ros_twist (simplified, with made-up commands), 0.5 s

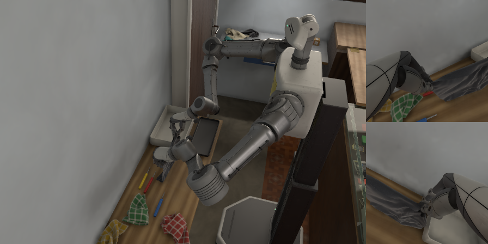R 561 40 193, 9 17 -98, 100 0 9, 0, tips 18 45 134, 26 55 136, 4 48 133, -11 50 131. L 561 236 194, 9 -24 -97, -100 0 -9, 0, tips 17 -44 135, 22 -57 136, 8 -51 136, -11 -51 132. Base. Camera 178 1222 1371, 21 -72 -66, -96 -29 1

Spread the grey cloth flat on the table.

right_twist: {linear: {x: -0.082, y: 0.000, z: -0.088}, angular: {x: 0.01, y: -0.20, z: 0.00}}
right_gripper: {position: 0.000}
right_thumb: {thumb_x: 0.000, thumb_y: 0.000, thumb_z: 0.000}
right_index: {index_x: 0.000, index_y: 0.000, index_z: 0.000}
right_middle: {middle_x: 0.000, middle_y: 0.000, middle_z: 0.000}
right_ring: {ring_x: 0.000, ring_y: 0.000, ring_z: 0.000}
left_twist: {linear: {x: -0.082, y: -0.001, z: -0.088}, angular: {x: 0.01, y: -0.21, z: 0.00}}
left_gripper: {position: 0.000}
left_thumb: {thumb_x: 0.000, thumb_y: 0.000, thumb_z: 0.000}
left_index: {index_x: 0.000, index_y: 0.000, index_z: 0.000}
left_middle: {middle_x: 0.000, middle_y: 0.000, middle_z: 0.000}
left_ring: {ring_x: 0.000, ring_y: 0.000, ring_z: 0.000}
cmd_vel: {linear: {x: 0.000, y: 0.000}, angular: {z: 0.000}}
